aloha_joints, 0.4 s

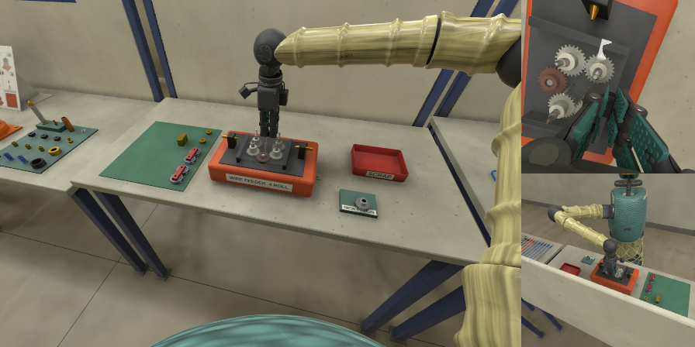R joints 118 37 68 102 110 82 -10, 736 -117 125, 0 0 -100, 93 -36 0, 12. Torso joints 498. Base. Head -7 44. Camera 132 -11 531, 71 -9 -70, -13 -99 0
[2.052, 0.645, 1.188, 1.780, 1.928, 1.426, -0.174, 0.10, 0.498, 0.000, 0.000, 0.000, -0.129, 0.770]

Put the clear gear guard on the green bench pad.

[2.065, 0.643, 1.194, 1.772, 1.942, 1.441, -0.179, 0.00, 0.499, 0.000, 0.000, 0.000, -0.129, 0.770]
